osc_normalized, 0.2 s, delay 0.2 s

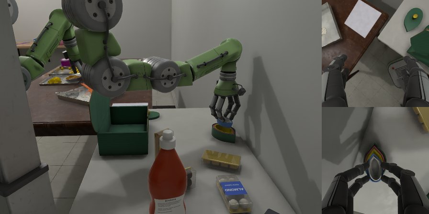R 517 -432 87, 0 0 -100, -82 58 0, 24, tips 18 -21 146, 18 20 146, -18 21 146, -18 -23 147. L 431 194 208, 34 0 -94, -43 -89 -16, 126, tips 18 74 147, 18 -74 147, -18 -74 147, -18 74 147. Base. Camera -399 -627 473, 83 43 -36, 46 -89 -1

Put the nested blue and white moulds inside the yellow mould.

[0.002, 0.001, -0.037, 0.001, 0.001, -0.041, 0.85, 0.000, 0.000, 0.000, 0.000, 0.000, 0.000, 0.000, 0.000, 0.000, 0.000, 0.000, 0.000, 0.000, 0.000, 0.000, 0.000, 0.000, 0.000, -1.00, 0.000, 0.000, 0.000, 0.000, 0.000, 0.000, 0.000, 0.000, 0.000, 0.000, 0.000, 0.000, 0.000, 0.000, 0.000]
